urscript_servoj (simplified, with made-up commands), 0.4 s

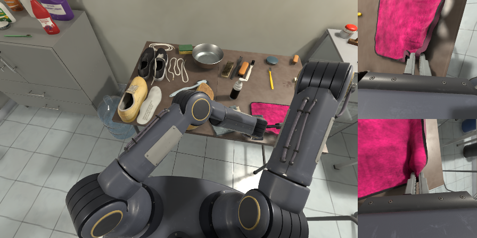R joints 9 57 -49 96 -35 -6 16, 441 -584 752, 24 -50 -83, -19 -86 47, 5. L joints -40 93 24 57 89 -31 18, 471 -359 750, 44 -42 -79, -88 -5 -47, 9. Torso joints 494. Camera 41 3 1493, 52 4 -85, 8 -100 0
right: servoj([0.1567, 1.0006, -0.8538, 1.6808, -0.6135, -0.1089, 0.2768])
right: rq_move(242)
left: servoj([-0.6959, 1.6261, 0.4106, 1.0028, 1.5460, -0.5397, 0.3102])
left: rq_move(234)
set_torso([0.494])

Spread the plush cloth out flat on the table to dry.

right: servoj([0.1145, 0.9714, -0.8838, 1.7293, -0.6091, -0.1135, 0.2706])
right: rq_move(184)
left: servoj([-0.7056, 1.5785, 0.3943, 1.0871, 1.5097, -0.5412, 0.3930])
left: rq_move(139)
